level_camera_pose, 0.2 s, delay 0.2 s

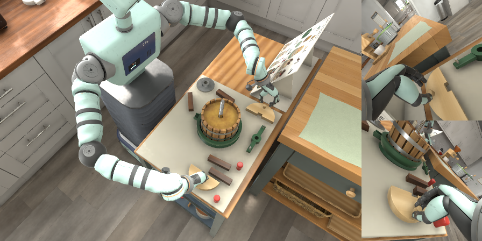R 18 970 293, 7 99 9, 91 -9 41, 9, tips 13 26 105, 20 47 106, 6 47 106. L 337 941 641, -6 99 -8, -93 -3 36, 27, tips 12 -20 104, 20 -59 106, 5 -59 105. Base. Camera 1016, -5 86 51, 100 6 0
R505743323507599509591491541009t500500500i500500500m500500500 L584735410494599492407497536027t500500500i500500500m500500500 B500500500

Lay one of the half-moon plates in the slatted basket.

R504733325507599508595491530000t501509498i499496499m500494498
